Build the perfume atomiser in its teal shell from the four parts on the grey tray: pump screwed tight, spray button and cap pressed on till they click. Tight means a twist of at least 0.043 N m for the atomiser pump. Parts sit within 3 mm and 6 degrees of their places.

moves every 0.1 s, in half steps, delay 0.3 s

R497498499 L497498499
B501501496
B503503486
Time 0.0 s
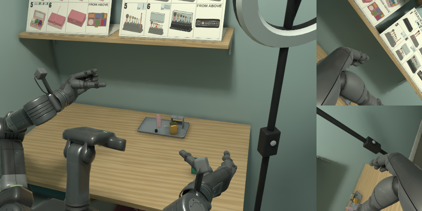C529 R525619396483508598596524515096t515488623i521606624m504606625r487607622l472604602e545662301 L446598474592500539539499408096t515512623i521394624m504394625r487393622l472396602e360642468

B506505472
B510507458
B513510447
B515512438
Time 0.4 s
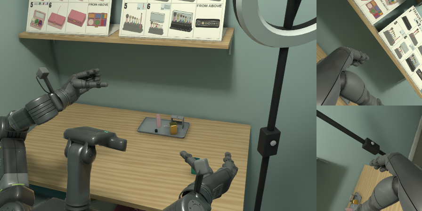C529 R526619394487508599596524511096t515488623i521606624m504606625r487607622l472604602e542662297 L451597475594500535535499406096t515512623i521394624m504394625r487393622l472396602e364642472

B517513431
B518513426
B518513425
B518513426
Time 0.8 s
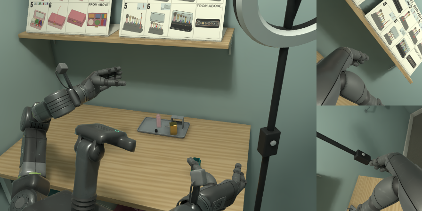C529 R530619381507508599597524491096t515488623i521606624m504606625r487607622l472604602e528662285 L473598476599500515515499401096t515512623i521394624m504394625r487393622l472396602e385642489

B517513429
B515511436
B513510445
B511508456
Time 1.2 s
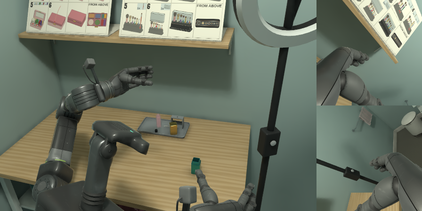C529 R532619369526508596593524473096t515488623i521606624m504606625r487607622l472604602e509662274 L495598473600500496496499400096t515512623i521394624m504394625r487393622l472396602e413642505

B508506468
B504503482
hold
hold
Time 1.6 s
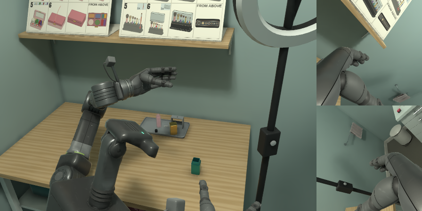C529 R532619360539508592588524460096t515488623i521606624m504606625r487607622l472604602e496662269 L509598469598500482482499402096t515512623i521394624m504394625r487393622l472396602e433642511

hold
hold
hold
hold
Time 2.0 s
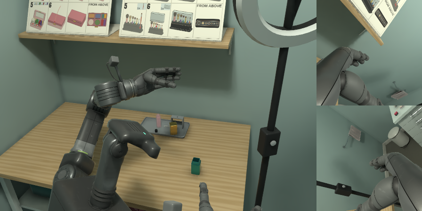C529 R532619359540508591588524459096t515488623i521606624m504606625r487607622l472604602e495662269 L510597468598500481481499402096t515512623i521394624m504394625r487393622l472396602e435642511

hold
hold
R495490497 L493488498e512500498
R492476496e489480493 L490474495501500497500e525496494
R490462495501500497500e482462489 L489460493e530488490
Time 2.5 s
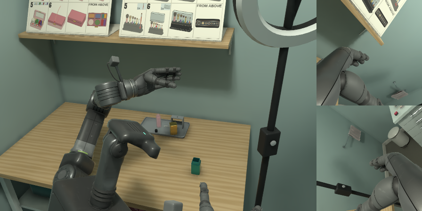C529 R532619360540508591588524459096t515488623i521606624m504606625r487607622l472604602e495662269 L510597468598500481481499402096t515512623i521394624m504394625r487393622l472396602e435642511

R490452495e478448486 L492450494e527480487
R492446496e478438486 L493444498e524476484
R496446501500500500500e479434488 L496446499e521476482
R499452503e484440489 L499454503e512476485
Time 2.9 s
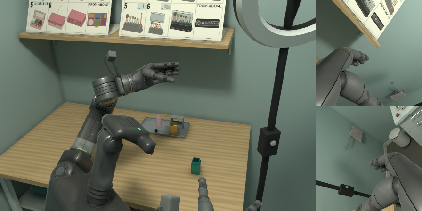C529 R531612358540507591588523459096t515488623i521606624m504606625r487607622l472604602e492655267 L509589467598499481481500402096t515512623i521394624m504394625r487393622l472396602e440639509

R499460503e488448489 L501462502e504478488
R498462501e488450489 L501462502e504478488
R500458500e488446489 L498458501e506476485
R500456500e488444489 L498458501e504476486
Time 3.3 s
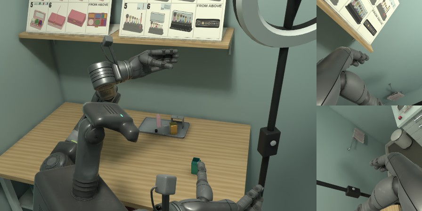C529 R530601358540507591588523459096t515488623i521606624m504606625r487607622l472604602e488642265 L508578467598499481481500402096t515512623i521394624m504394625r487393622l472396602e443633505

R499458503e489444491 L501460502e504476486
R499460504e491446492 L501462504e506478485
R501462504e491448492 L502464506e508480485
R501462504e491448492 L501462504e509480482
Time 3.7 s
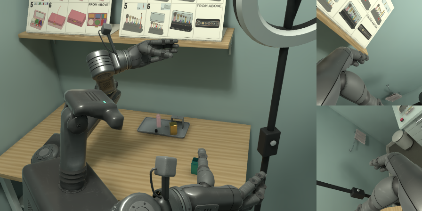C529 R530593358540506591588523459096t515488623i521606624m504606625r487607622l472604602e485630262 L508570466598499481481500402096t515512623i521394624m504394625r487393622l472396602e444628502

R501464504e493448492 L501464504e511482482
R501462504e494444494 L501464504e514484478
R501466504499500503500e496446493 L504470505e518490477
R504476505e500458494 L504480507499500503500e520498477
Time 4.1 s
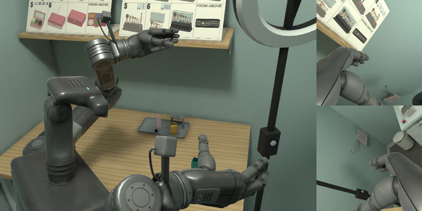C529 R531584359540506591588524459096t515488623i521606624m504606625r487607622l472604602e484618261 L509561467598499481481500402096t515512623i521394624m504394625r487393622l472396602e446624499

L504492507e526510477
R504496505 L504500505e522514484
R501498504
hold
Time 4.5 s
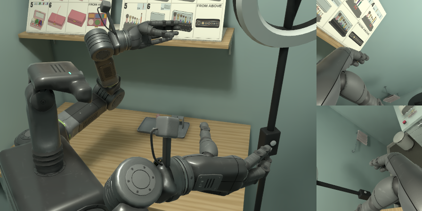C529 R531580359540507591588524459096t515488623i521606624m504606625r487607622l472604602e483610259 L510558468598500481481499402096t515512623i521394624m504394625r487393622l472396602e450624494

hold
hold
Lm500503500
Li498500500m500520498r500513502l500503502
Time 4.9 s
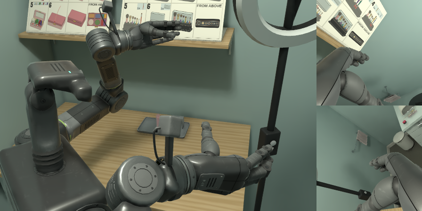C529 R532580359540507591588524459096t515488623i521606624m504606625r487607622l472604602e483610260 L510558468598500481481499402096t515512623i521394624m504394625r487393622l472396602e451625493

Li496500500m500547483r501546492l502524507
Li495500500m502555459r502560468l506556494
Lm503537455r502547450l507560465
Li498500500m502513469r502519457l504535454
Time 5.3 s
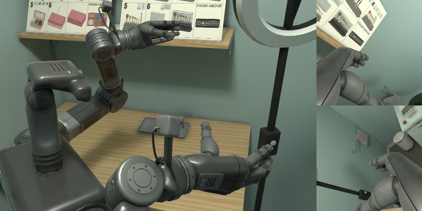C529 R532580359540507591588524459096t515488623i521606624m504606625r487607622l472604602e483610260 L510558468598500481481499402084t515512623i518395624m504432615r488428619l473413609e451625493

Lr501504477l501507468
Ll500499487
hold
Rm500497500 Lr500500499l501500498
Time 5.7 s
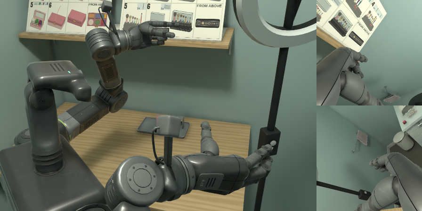C529 R532580359540507591588524459096t515488623i521606624m504606625r487607622l472604602e483610260 L510558468598500481481499402072t515512623i515395624m506456575r490460568l478461563e451625493

Ri498500500m500480498r500487501l500497502 Lr500499499l501500498
Ri496500500m500453483r500460494l502476507
Ri495500500m502445459r502440468l506444494 Ll500500499
Rm503463455r503451451l507440465
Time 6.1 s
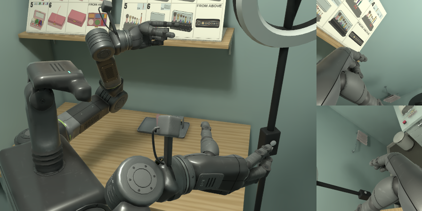C529 R532580359540507591588524459096t515488623i520606624m504591624r487597623l472602604e483610260 L510558468598500481481499402072t515512623i515394624m506456575r490460566l479461560e451625493

Ri498500500m502486469r503478455l504465454
Rl501493468
Rl500501487
Rt500501500i500499500m500500499r500500497l501501495
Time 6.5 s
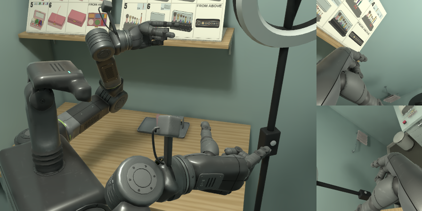C529 R532580359540507591588524459071t515488623i516604624m506544578r490540575l479537574e483610260 L510558468598500481481499402072t515512623i515394624m506456575r490460566l479461560e451625493

R499500504t500506502i500493502
R498502507t500511501i500488501
R498502507t500515501i500485501
Ri500489500
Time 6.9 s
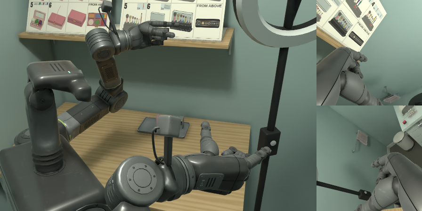C529 R532580360540507591588524459066t515491624i515601625m506543575r490540566l479539560e483610260 L510558468598500481481499402072t515512623i515394624m506456575r490460566l479461560e451625493

Rt500510500i500489500
Rt500511500i500489500
Rt500505500i500496500m500500499
Rt500498500
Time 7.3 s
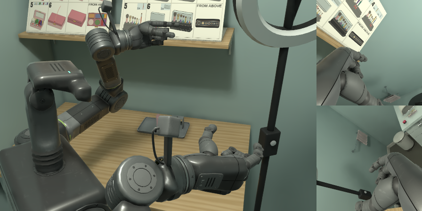C529 R532581360540507591588524459044t515505625i515586626m506543575r490540566l479539560e483609260 L510558468598500481481499402072t515512623i515394624m506456575r490460566l479461560e451625493

Rt500502500i500498500
R497498505
Rm500500501
Rt500504500
Rt501512498i501487498m500500499r500500499l500500498
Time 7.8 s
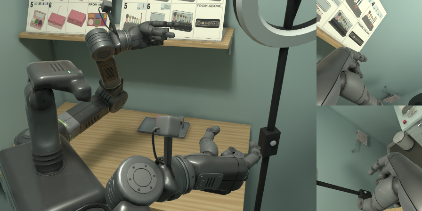C529 R532581360540507591588524459034t515512625i515579626m506543574r490540566l479539560e483609260 L510558468598500481481499402072t515512623i515394624m506456575r490460566l479461560e451625493

Rt500500499i499500500m500500499l500500499
Rt499499500i499503500m500501500r500500501
R501498504497498499500t499496501m500500501r500500501l500500501
R507498508495496497500
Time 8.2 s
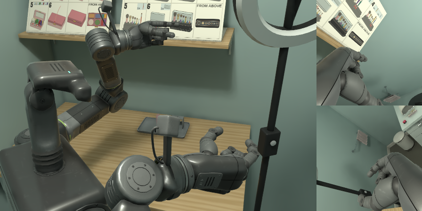C529 R532581360540507591588524459026t516518624i515574625m506543573r490540565l479539559e483609260 L510558468598500481481499402072t515512623i515394624m506456575r490460566l479461560e451625493

R515500514492492496500
R522504520490488495500
R530506526487486494500
R538510532486482490500
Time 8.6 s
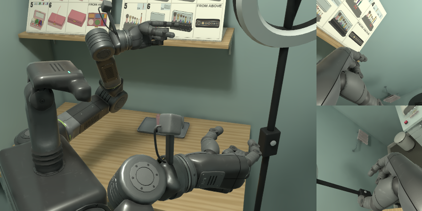C529 R533581362538510592590521461030t515516625i515577625m506543574r490540566l479539560e485609260 L510558468598500481481499402072t515512623i515394624m506456575r490460566l479461560e451625493

R544518538483480487500
R550526542480478484500
R556534547477476480500
R560546552475474477500
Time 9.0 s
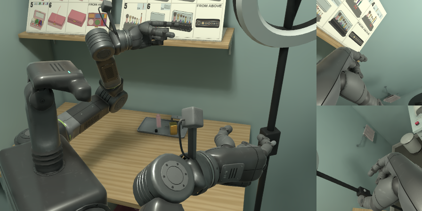C529 R540584368526517595595511472030t515516625i515577625m506543574r490540566l479539560e495612263 L510558468598500481481499402072t515512623i515394624m506456575r490460566l479461560e451625493

R561562556473472475500
R563576561472472473500
R562594566471470470500
R557614569471470465500
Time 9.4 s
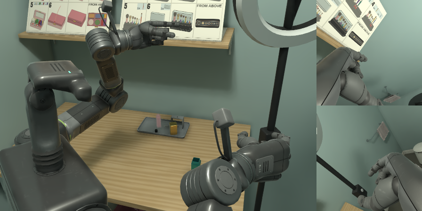C529 R553595378512532594599492491030t515516625i515577625m506543574r490540566l479539560e508618267 L510558468598500481481499402072t515512623i515394624m506456575r490460566l479461560e451625493

R548632573470470461500
R534648575470468460500
R517666576469466458500
R500680580471470465500e533590554
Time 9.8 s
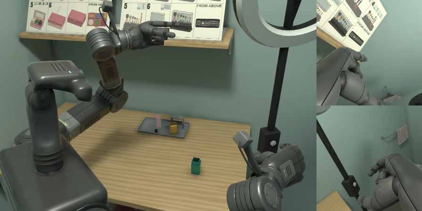C529 R565620393501550586593468517030t515516625i515577625m506543574r490540566l479539560e522632276 L510558468598500481481499402072t515512623i515394624m506456575r490460566l479461560e451625493

R486668583479486494500e533590567
R477636584486506528500e534586582
R470608586489520544500e531576593
R463592591491526543500e528568602
